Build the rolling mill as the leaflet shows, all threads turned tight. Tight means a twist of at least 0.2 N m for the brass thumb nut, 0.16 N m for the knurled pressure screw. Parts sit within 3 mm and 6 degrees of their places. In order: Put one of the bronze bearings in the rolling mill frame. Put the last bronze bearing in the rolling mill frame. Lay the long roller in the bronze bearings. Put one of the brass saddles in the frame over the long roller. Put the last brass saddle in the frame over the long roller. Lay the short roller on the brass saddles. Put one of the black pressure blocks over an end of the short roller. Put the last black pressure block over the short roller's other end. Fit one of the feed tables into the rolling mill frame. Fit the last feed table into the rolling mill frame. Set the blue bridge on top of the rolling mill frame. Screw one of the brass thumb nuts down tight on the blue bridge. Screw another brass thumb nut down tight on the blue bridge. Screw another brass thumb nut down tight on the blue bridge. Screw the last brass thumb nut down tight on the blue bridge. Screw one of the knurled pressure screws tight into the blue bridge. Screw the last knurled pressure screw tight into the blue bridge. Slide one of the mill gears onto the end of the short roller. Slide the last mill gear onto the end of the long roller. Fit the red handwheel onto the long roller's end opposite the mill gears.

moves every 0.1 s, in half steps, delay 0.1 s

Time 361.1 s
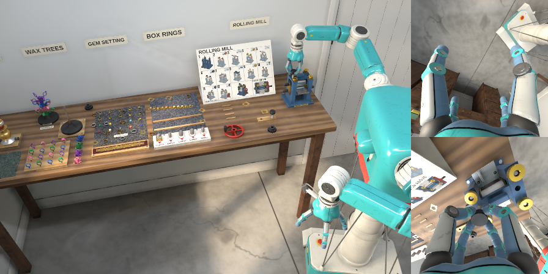C542 R602763669499600500533500406023t500482622i518500623m500519622r481500623e675719667 L580756425500600500514500599126t500573623i573500623m500427623r427500623e639707384

R500494497499608498500
R500494497497608500500
R500494497498610501500
R500494497500610500500
R500494497499608498500
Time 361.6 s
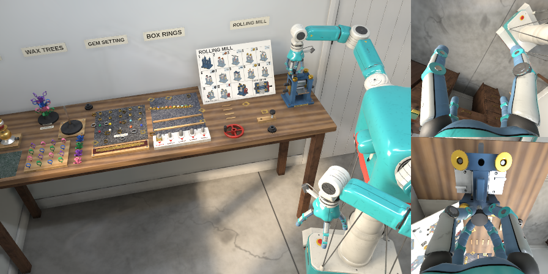C542 R603763669499600500438499422023t500482622i518500623m500519622r481500623e675719667 L580756425500600500514500599126t500573623i573500623m500427623r427500623e639707384

R502494499497602500500t500517490i474500483m499474485r528500483
R502494499498564501500t500519489i472500481m499473483r530500481
Rt500517490i474500483m499474485r528500483
R502494499500504500500t500513493i479500488m499479489r523500488
Rm499479489
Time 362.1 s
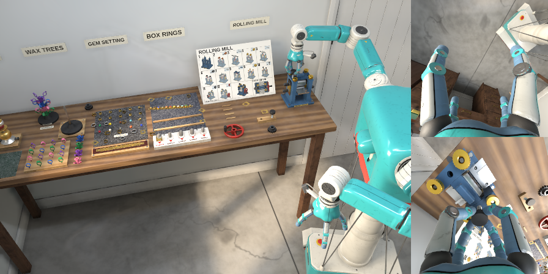C542 R603763669499600500405499469023t500482622i518500623m500519622r481500623e675719667 L580756425500600500514500599126t500573623i573500623m500427623r427500623e639707384

Rm499479488r523500487
Rt500514493m499479488
hold
R502492499
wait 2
R502490499500494500500t500507497i488500495m499489495r513500495
R502490499501482502500t500501500i499500500m500499500r501500500
R502490499501446502500t500499500i501500500m500501500r499500500
R502490499501410502500t500498499i502500499m500503499r498500499
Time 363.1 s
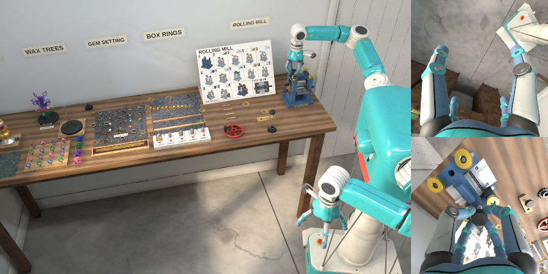C542 R603763669499600500407499464025t500481623i519500623m500520623r480500624e675719667 L580756425500600500514500599126t500573623i573500623m500427623r427500623e639707384

R502494499500394500500t500497499i503500499m500503499r497500499
R502498499500390500500
R502498499503388500500m500501500e502494499
R502496499503390500500i502500500r498500500
R503496500501390502500t500499501m500501501r499500500
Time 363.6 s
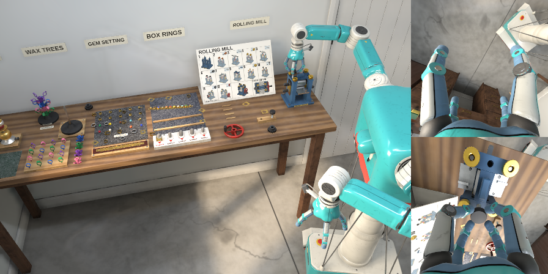C542 R603762668499600500474500403031t500478622i522500623m500523622r477500623e675718667 L580756425500600500514500599126t500573623i573500623m500427623r427500623e639707384

R501500502500388500500
R501498502501388502500
R502496499501390502500t500499500
R502496499501390502500i501500500
R500498500501390502500
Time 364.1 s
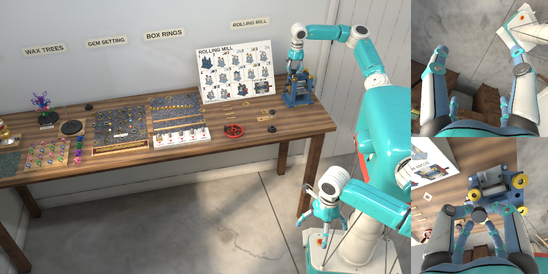C542 R603761668499600500569501428034t500477623i523500623m500524623r476500623e675719667 L580756425500600500514500599126t500573623i573500623m500427623r427500623e639707384

R500498500503390500500
R502498499503390500500
R502498499501388502500
R503498500501390502500
R501498502501390502500
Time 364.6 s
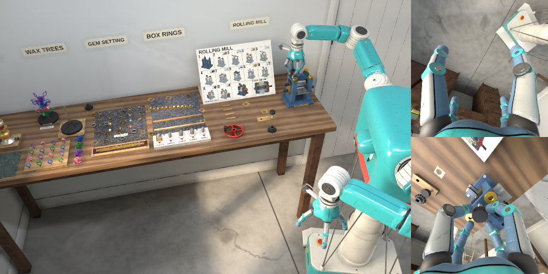C542 R603761668499600500597501523034t500476623i524500623m500524623r476500623e675719667 L580756425500600500514500599126t500573623i573500623m500427623r427500623e639707384

R501498502501390502500
R502500499500390500500
R502500499502390499500
R500500500503388500500e502496499
R500500500501396502500
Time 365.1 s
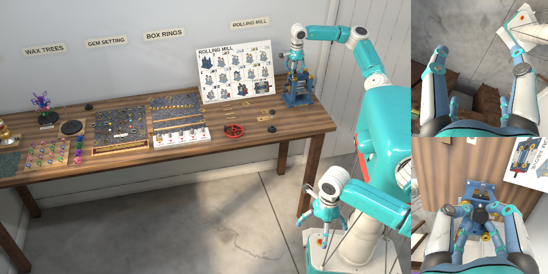C542 R603762668499600500531500595034t500476623i524500623m500524623r476500623e675720667 L580756425500600500514500599126t500573623i573500623m500427623r427500623e639707384

R503498500500436500500
R503500500500476500500
hold
hold
hold
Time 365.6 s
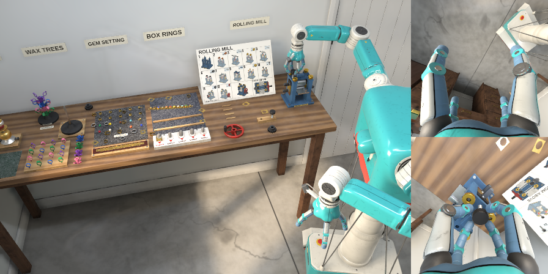C542 R603762668499600500482500598034t500476623i524500623m500524623r476500623e675719667 L580756425500600500514500599126t500573623i573500623m500427623r427500623e639707384

hold
hold
R501498502
hold
R500500500
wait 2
R502496499500504500500t500505500i496500500m500495500r505500500
R503496500500510500500
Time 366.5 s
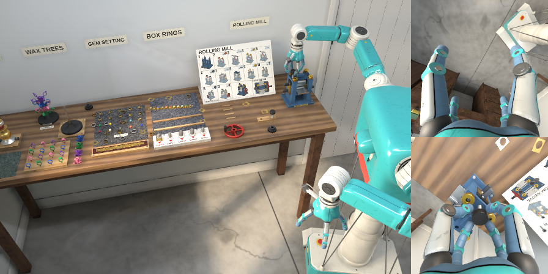C542 R603763668499600500482500598034t500476623i524500623m500524623r476500623e675720667 L580756425500600500514500599126t500573623i573500623m500427623r427500623e639707384

R501496502500518500500m500495500r505500500
R500498500500532500500t500505500i496500500r505500500
R502498499498556501500t500500501i501500500m500500499r505500500
R502498499498578501500t500505497i492500497m500490496r509500496
R500498500499590498500t500517490i476500486m500474485r524500485
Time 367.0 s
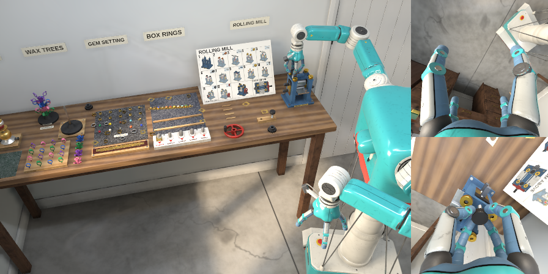C542 R603762668499600500509500600026t500481624i521500623m500521624r481500624e675719667 L580756425500600500514500599126t500573623i573500623m500427623r427500623e639707384

R500498500499592498500t500522486i469500480m500468479r530500479
R500498500500592500500t500521488i470500481m500470481r528500481
R501496502500592500500t500523486i468500478m500467477r531500477
R501496502500592500500
R501496502499592498500t500524484i466500476m500466475r533500475
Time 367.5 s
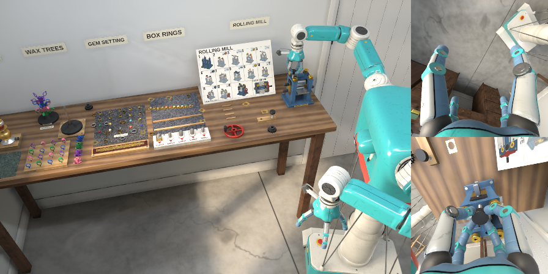C542 R603763668499600500580501560022t500482622i519500622m500518622r484500622e675719667 L580756425500600500514500599126t500573623i573500623m500427623r427500623e639707384

R501496502497592500500t500526482i463500472m500463471r535500471
R501496502498590501500t500527481i462500471m500462470r536500470
R504496502500578500500
R504496502500564500500
R504496502499558498500
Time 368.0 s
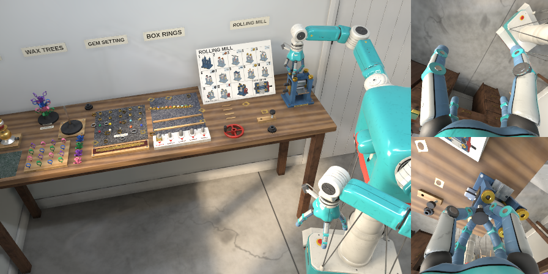C542 R602763668498600500598502483022t500483622i519500622m500518622r484500622e675719667 L580756425500600500514500599126t500573623i573500623m500427623r427500623e639707384

R504496502499556498500
R504496502499556498500
R504496502500556500500
R506496501500556500500
R506496501500556500500
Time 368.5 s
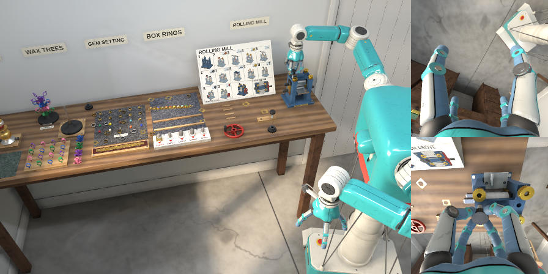C542 R602763668499600500576501435022t500483622i519500622m500518622r484500622e675719667 L580756425500600500514500599126t500573623i573500623m500427623r427500623e639707384

R506496501499556498500
R506496501499556498500
R506496501499556498500
R506496501500554500500
R506496498500542500500
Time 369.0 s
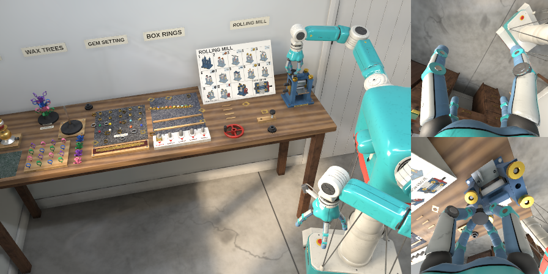C542 R602763669499600500534501406022t500483622i519500622m500518622r484500622e675720667 L580756425500600500514500599126t500573623i573500623m500427623r427500623e639707384

R503496500500490500500
hold
hold
hold
hold
Rt500519489i471500482m501470481r528500481
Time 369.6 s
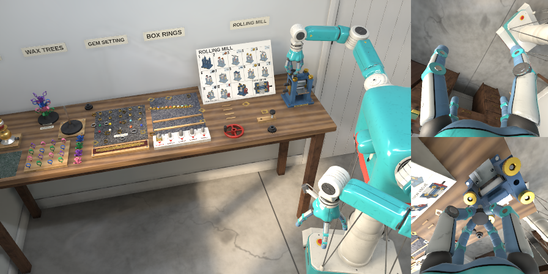C542 R602763669499600500530501404022t500483622i519500622m500518622r484500622e674720667 L580756425500600500514500599126t500573623i573500623m500427623r427500623e639707384

R504494499t500506497i490500496m500490496r509500496
Rt500499500i501500500m500501500r499500500
R502490499t500498500i502500500m500502500r498500500
R500470497500496500500t500497500i503500500m500503500r498500500
R494452489500492500500t500496500i504500500m500504500r496500500
R472462458500474500500t500495500i504500500m500505500r494500500
R448484429500452500500t500496501r494500500
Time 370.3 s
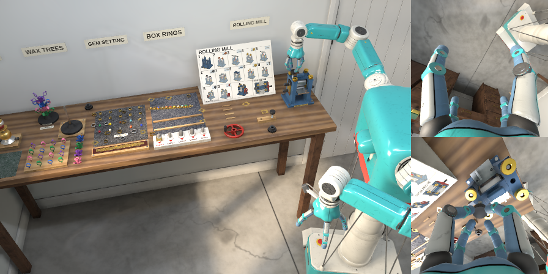C542 R602757668499600500532501405030t500479622i523500623m500522623r480500623e673719667 L580756425500600500514500599126t500573623i573500623m500427623r427500623e639707384

R438504417500436500500
R438518414500428500500t500498501i501500501
R441530417500422500500
R443540420500418500500
R448552426500418500500
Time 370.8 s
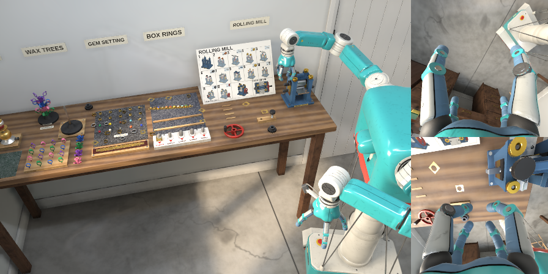C542 R586759647499600500580501439038t500474623i526500623m500526623r474500623e653727664 L580756425500600500514500599126t500573623i573500623m500427623r427500623e639707384

R453562433500420500500
R461574444498428501500
R470582455498438501500
R482574474498456501500
R493556488501472502500
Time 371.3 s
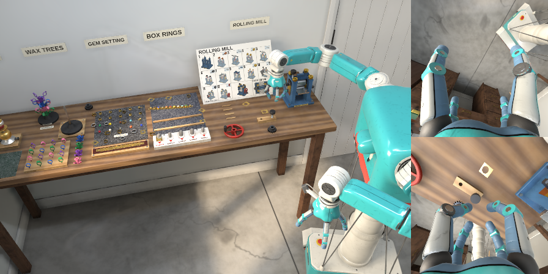C542 R573778630500600500600500505038t500474623i526500623m500526623r474500623e639739659 L580756425500600500514500599126t500573623i573500623m500427623r427500623e639707384

R500530497501486502500
hold
hold
hold
hold
R500520503
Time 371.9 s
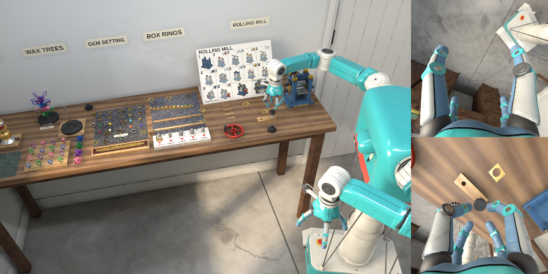C542 R572786629500600500598500518038t500474623i526500623m500526623r474500623e638742658 L580756425500600500514500599126t500573623i573500623m500427623r427500623e639707384

R498544504
R500550503
R500542500
R500524500
hold
